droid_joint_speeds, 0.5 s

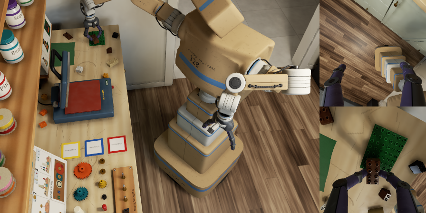R joints -27 115 -26 61 -45 45 -82, 223 -736 49, 0 1 -100, -96 28 0, 25, tips 0 -20 145, 0 21 146. L joints 151 32 -129 111 -71 44 -111, 351 279 227, 0 0 -100, 0 -100 0, 126, tips 0 75 146, 0 -74 147. Torso joints 435. Base. Camera 1027 579 1356, -44 -41 -80, -70 72 1

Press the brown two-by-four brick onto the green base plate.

[-0.39, -0.11, 0.14, -0.44, 0.08, 0.25, 0.39, 0.92, 0.000, 0.000, 0.000, 0.000, 0.000, 0.000, 0.00, 0.00, 0.00, 0.00, 0.00, 0.00, 0.00, 0.00, 0.000, 0.000, 0.000, 0.000, 0.000, 0.000, 0.000, 0.000, 0.000, 0.000]
